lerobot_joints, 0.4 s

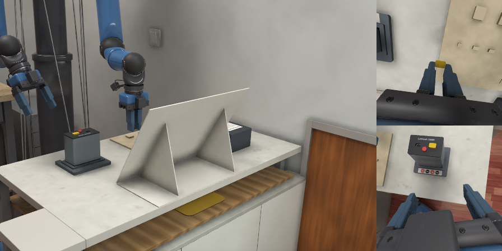R joints -12 -4 111 17 -79 -31, 486 -67 175, 39 38 -84, 69 -72 0, 94. L joints 3 11 85 0 -97 23, 506 240 95, -1 0 -100, -44 90 1, 19. Torso joints 825. Base. Camera 1901 -63 562, -90 32 -31, 33 94 4
{"right_j1.pos": -11.7, "right_j2.pos": -4.1, "right_j3.pos": 111.3, "right_j4.pos": 17.1, "right_j5.pos": -79.1, "right_j6.pos": -30.9, "right_grip.pos": 100, "left_j1.pos": 3.2, "left_j2.pos": 11.4, "left_j3.pos": 84.9, "left_j4.pos": -0.2, "left_j5.pos": -96.5, "left_j6.pos": 22.8, "left_grip.pos": 20, "t1.pos": 824.7, "forward.pos": 0.0, "left.pos": 0.0, "turn_left.pos": 0.0}

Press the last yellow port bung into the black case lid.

{"right_j1.pos": -11.6, "right_j2.pos": -4.1, "right_j3.pos": 111.3, "right_j4.pos": 17.2, "right_j5.pos": -79.1, "right_j6.pos": -31.0, "right_grip.pos": 100, "left_j1.pos": -8.9, "left_j2.pos": 20.7, "left_j3.pos": 79.6, "left_j4.pos": 0.3, "left_j5.pos": -100.6, "left_j6.pos": 34.9, "left_grip.pos": 0, "t1.pos": 824.7, "forward.pos": -0.1, "left.pos": -0.1, "turn_left.pos": 0.0}
